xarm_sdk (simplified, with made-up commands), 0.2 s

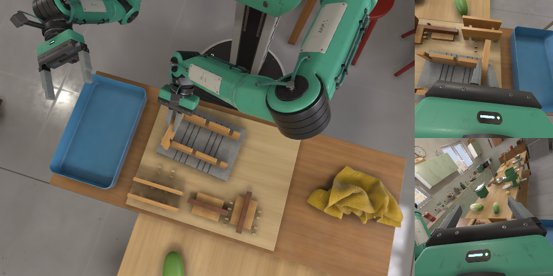R 605 -249 405, 76 65 -7, 58 -72 -38, 110. L 540 -39 169, 70 4 -71, 6 -100 -1, 11. Camera 700 180 1051, -19 -11 -97, -45 90 -2
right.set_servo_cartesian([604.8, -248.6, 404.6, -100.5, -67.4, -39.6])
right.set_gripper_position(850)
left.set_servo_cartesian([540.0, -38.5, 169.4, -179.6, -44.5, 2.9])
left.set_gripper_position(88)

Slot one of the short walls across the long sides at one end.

right.set_servo_cartesian([605.1, -248.3, 404.5, -100.6, -67.5, -39.5])
left.set_servo_cartesian([539.3, -39.3, 165.9, -179.6, -44.5, 2.9])
left.set_gripper_position(0)
